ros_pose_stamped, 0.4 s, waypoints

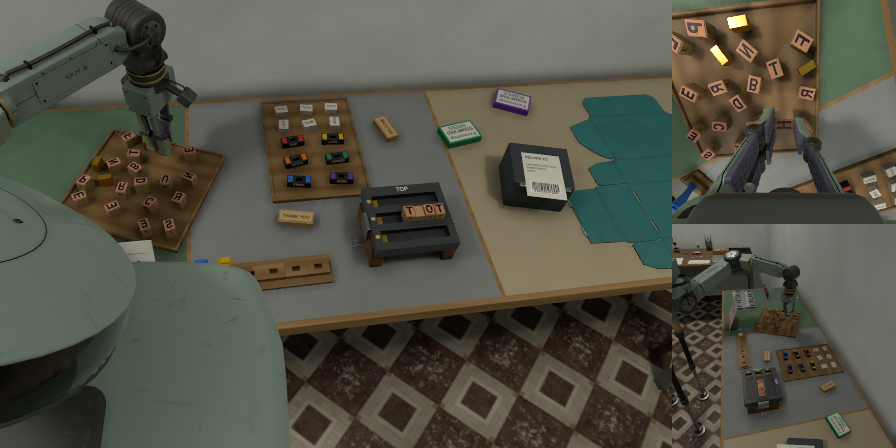R 768 3 84, 0 0 -100, 90 -43 0, 23. Base. Camera -33 -188 865, 59 -12 -80, -11 -99 7
pose: {position: {x: 0.7681, y: 0.0030, z: 0.0840}, orientation: {x: -0.846, y: -0.532, z: -0.001, w: 0.000}}
gripper: {position: 0.0233}
base: {forward: 0.0000, left: 0.0000, turn_left: 0.000}

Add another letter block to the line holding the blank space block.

pose: {position: {x: 0.7268, y: -0.0900, z: 0.1289}, orientation: {x: -0.963, y: -0.270, z: -0.002, w: -0.014}}
gripper: {position: 0.0186}
